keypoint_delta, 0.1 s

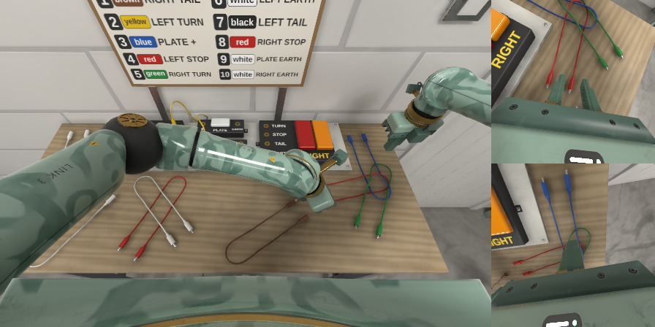R 410 501 380, 1 100 5, 100 -2 9, 0. L 214 539 247, 56 81 16, 26 0 -96, 30. Base. Head 0 57. Camera 605, 0 84 54, 100 0 0

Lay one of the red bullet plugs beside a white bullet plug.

R502507500 L501506500500501499501501499 B500500500
